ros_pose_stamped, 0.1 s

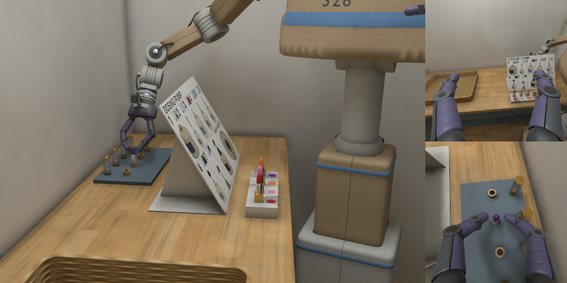R 175 -622 935, 61 9 -79, 15 -99 0, 27, tips 0 -22 146, 0 22 146. L 310 130 1329, 29 -95 -15, -96 -29 -3, 126, tips 0 75 146, 0 -74 147. Base. Camera 1201 169 1354, -85 -43 -30, -45 89 -1
right_pose: {position: {x: 0.1748, y: -0.6218, z: 0.9353}, orientation: {x: -0.942, y: -0.072, z: -0.326, w: 0.024}}
right_gripper: {position: 0.0268}
right_thumb: {thumb_x: 0.0000, thumb_y: -0.0216, thumb_z: 0.1458}
right_index: {index_x: 0.0000, index_y: 0.0218, index_z: 0.1465}
left_pose: {position: {x: 0.3102, y: 0.1299, z: 1.3293}, orientation: {x: 0.601, y: -0.461, z: 0.531, w: 0.379}}
left_gripper: {position: 0.1261}
left_thumb: {thumb_x: 0.0000, thumb_y: 0.0746, thumb_z: 0.1460}
left_index: {index_x: 0.0000, index_y: -0.0741, index_z: 0.1465}
base: {forward: 0.0000, left: 0.0000, turn_left: 0.000}

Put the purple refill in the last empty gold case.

right_pose: {position: {x: 0.1745, y: -0.6209, z: 0.9180}, orientation: {x: -0.942, y: -0.072, z: -0.326, w: 0.024}}
right_gripper: {position: 0.0274}
right_index: {index_x: 0.0000, index_y: 0.0219, index_z: 0.1464}
left_pose: {position: {x: 0.3102, y: 0.1298, z: 1.3293}, orientation: {x: 0.601, y: -0.461, z: 0.531, w: 0.379}}
base: {forward: 0.0001, left: 0.0000, turn_left: 0.000}
